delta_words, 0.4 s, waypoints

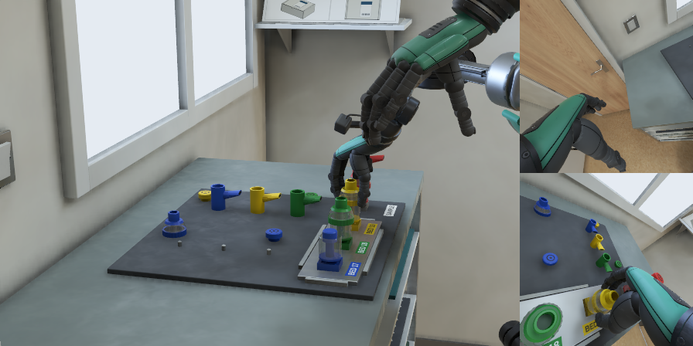R 165 473 1461, 0 100 0, -51 0 86, 42, tips 13 17 124, 24 75 125, 6 75 125, -10 41 58, -22 41 53. L 183 217 925, 1 100 0, 99 -1 11, 96, tips 15 12 123, 21 -106 124, 4 -106 125, -13 -107 122, -28 -104 102. Base. Camera 553, 0 28 96, 100 2 0

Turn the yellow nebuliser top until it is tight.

R right 0 tipaway 0 open 13t501495500i500507500m500507500r500500504l501498503 L away 1 tipaway 0 B500500500
